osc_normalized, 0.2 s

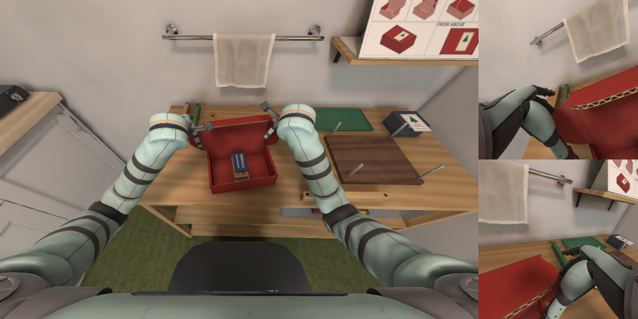R 526 -123 192, 39 38 -84, 68 -73 -2, 80, tips 4 -20 98, 19 104 97, 4 43 102. L 499 145 193, 30 -23 -93, -87 -45 -18, 78, tips 4 15 100, 20 -102 98, 3 -49 104. Base. Head 0 50. Camera 112 0 584, 57 0 -82, 0 -100 0

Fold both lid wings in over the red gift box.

[0.000, 0.000, 0.000, 0.000, 0.000, 0.000, -0.94, -0.025, 0.013, 0.004, 0.000, 0.000, 0.000, 0.000, -0.011, 0.000, -0.037, 0.053, 0.002, -0.003, 0.001, 0.086, -0.93, 0.000, 0.000, 0.000, 0.000, 0.000, 0.000, 0.000, 0.000, 0.000, 0.000, 0.000, 0.000, 0.000, 0.000]
